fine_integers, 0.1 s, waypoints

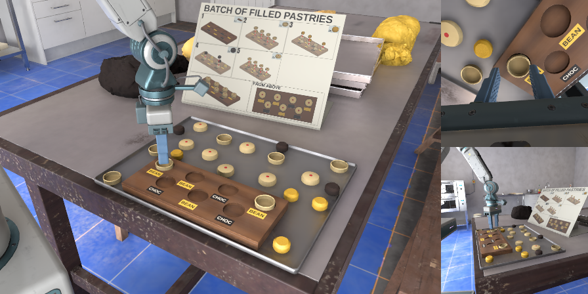R 450 85 54, 0 1 -100, -51 -86 0, 43. Base. Camera 107 -513 477, 55 65 -52, 76 -65 0
45003,8540,5415,-30263,8260,81,4267,0,0,0

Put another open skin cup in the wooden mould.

46914,13951,5562,-30225,8401,65,4267,11,0,-4
